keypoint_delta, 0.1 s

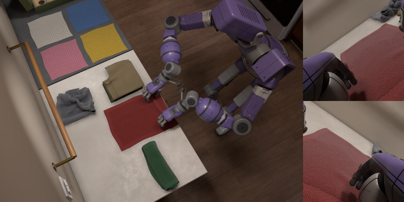R 0 1570 788, -14 98 -11, -88 -17 -45, 43, tips 15 18 124, 21 75 125, 5 76 125, -13 76 121. L 73 1571 647, -17 98 -5, 87 17 45, 43, tips 15 -18 125, 21 -76 126, 4 -75 125, -12 -76 122. Base. Camera 2415, 0 90 44, 100 0 0

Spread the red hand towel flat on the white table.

R501497500504501502496500498t500500500i500500500m500500500r500500500 L500497500501501500501501500t500500500i500500500m500499500r500500500
